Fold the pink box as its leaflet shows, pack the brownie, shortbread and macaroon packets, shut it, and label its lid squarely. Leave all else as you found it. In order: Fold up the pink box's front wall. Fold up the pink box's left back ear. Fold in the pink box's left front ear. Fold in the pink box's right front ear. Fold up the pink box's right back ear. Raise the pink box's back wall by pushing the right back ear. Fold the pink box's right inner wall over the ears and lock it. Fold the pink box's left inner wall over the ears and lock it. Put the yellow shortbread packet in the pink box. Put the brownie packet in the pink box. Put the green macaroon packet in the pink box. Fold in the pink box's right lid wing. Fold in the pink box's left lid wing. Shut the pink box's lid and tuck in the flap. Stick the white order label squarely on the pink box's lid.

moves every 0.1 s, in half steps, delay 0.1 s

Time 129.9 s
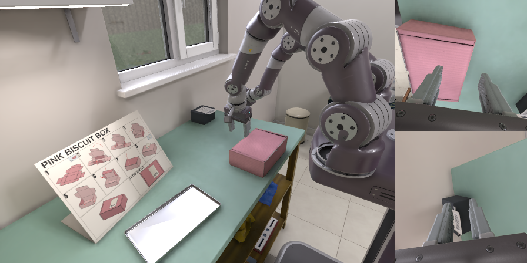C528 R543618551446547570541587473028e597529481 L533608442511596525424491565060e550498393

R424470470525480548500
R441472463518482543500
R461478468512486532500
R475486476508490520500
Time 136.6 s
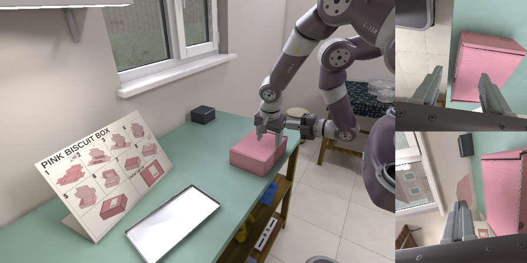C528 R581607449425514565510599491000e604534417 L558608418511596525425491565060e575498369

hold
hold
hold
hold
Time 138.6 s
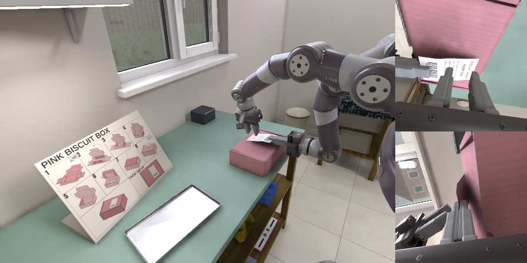C528 R568624450425508566506600495000e604551414 L551616455528591531424501565028e568532386

R504504495492500493500 L519548518
L504552501
R499500497499500497500 L501548498
L501528498
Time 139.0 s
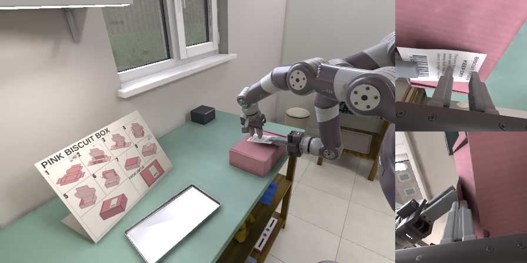C528 R568625449426515565511599490000e604548413 L557626462527591532424500565028e571542390

hold
hold
R500488500501500503514
R500482500
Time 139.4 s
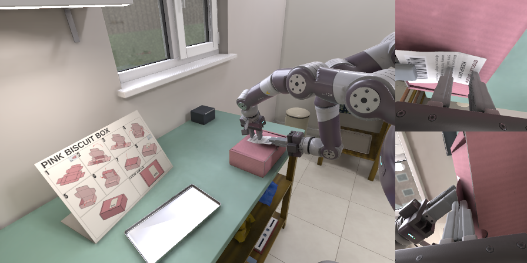C528 R569626449426517565513599489000e604548414 L556627462528590532424501565029e570543390

hold
R503494497
R515496488
R525496477
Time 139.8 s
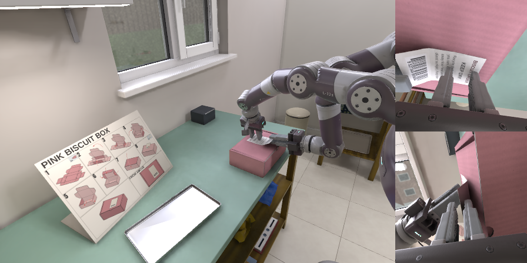C528 R569623449426516565512599490014e604547413 L556627462527590533424499565028e570543390

R535496470
R540492474 L503520497
R555478495 L503504497
R566466523500500500514 L506490496
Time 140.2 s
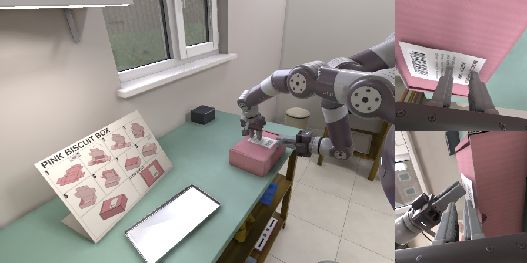C528 R576622443426516565512599490014e604547409 L556627462527590533424499565028e570543390

R567460544 L516478487
R562462551502500501521e565470590 L527472478
R556464555e579466587 L523488479e508470495
R549466557501500503516e584466583 L511510489e502504501
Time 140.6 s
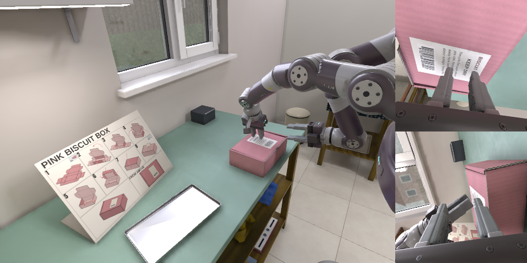C528 R588615451426516565512599489044e613541423 L559624460527591532424500565028e572536389

R546470560 L501530496
R541472556500500500500 L498534499
R528482534 L501524498
R510492512 L502518494
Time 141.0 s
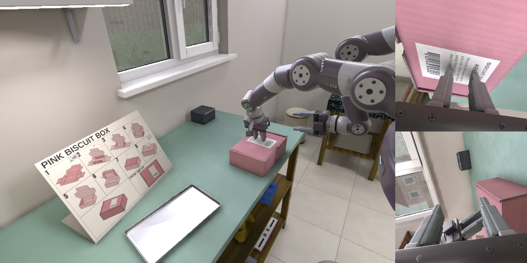C528 R598609463426515565512599490060e630534439 L560627459527591533424499565028e572538389

L502504494
L508488490497502497485
L536476466
L561470446500500500500
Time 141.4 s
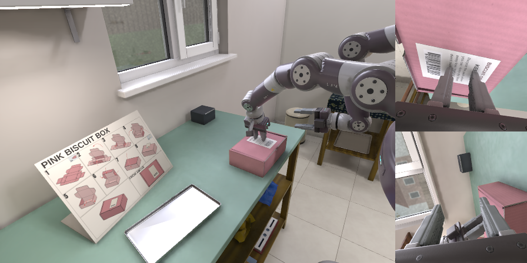C528 R599609465426516565512599490060e633533440 L560627459527591532424500565028e572537389

L552486451
R504496495 L524510477
L502530494
L496538499
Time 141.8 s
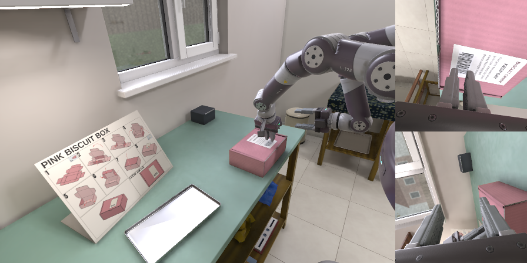C528 R600608464426515565512599490060e633533440 L569624451527591533424499565013e576527386

L499524497
L505512493
L504492495
L499464491496500499503
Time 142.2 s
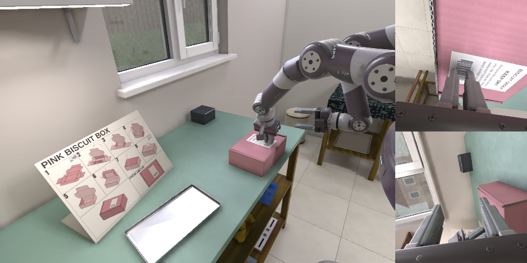C528 R600608464426515565512599490060e633533440 L569627452527590533424499565013e576529387

L485432471
L472418445500500500517
L464430420
L458450407500500500518
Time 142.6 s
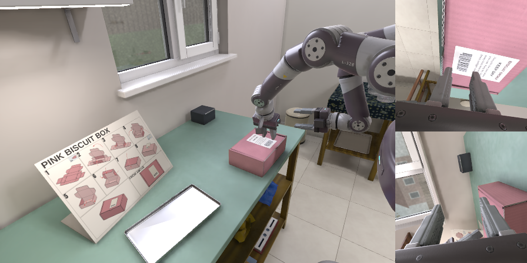C528 R600608465426516565512599490060e633533440 L566617447527591532424500565033e575519382

L454462400
L457466399498502499519
L457466399
L461470404
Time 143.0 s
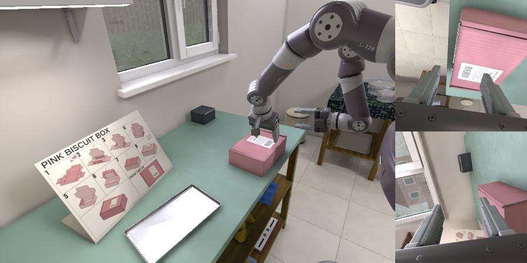C528 R600608465426516565512599490060e633533440 L557608427527591533424500565070e571508369

L475480435
L491492473498500499500
hold
hold
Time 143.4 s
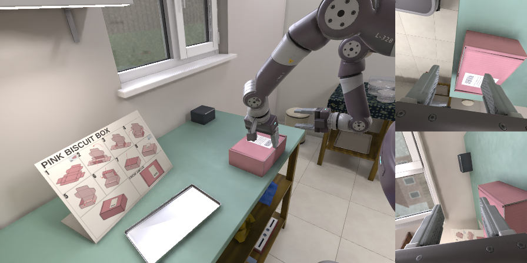C528 R600608464426515565512599490060e633533440 L551604414528591532424500565070e569503361

L503498499500500500500
hold
L501498496
hold
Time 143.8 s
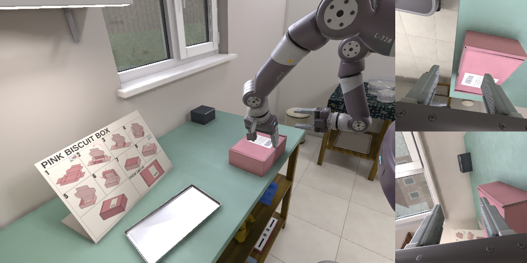C528 R600608465426516565512599490060e633533440 L551604414528591532424500565070e569503361

hold
hold
hold
hold
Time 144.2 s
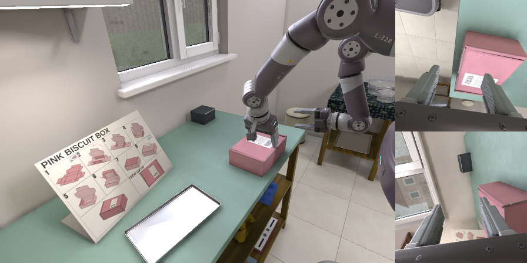C528 R600608465426516565512599490060e633533440 L551604414528591532424500565070e569503361

hold
hold
hold
hold
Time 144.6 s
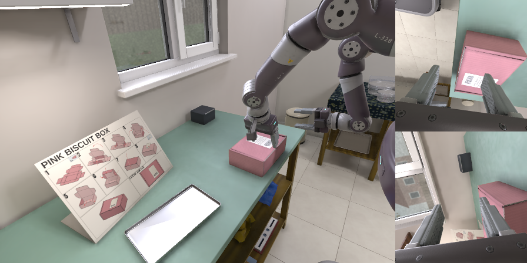C528 R600608465426516565512599490060e633533440 L551604414528591532424500565070e569503361

done
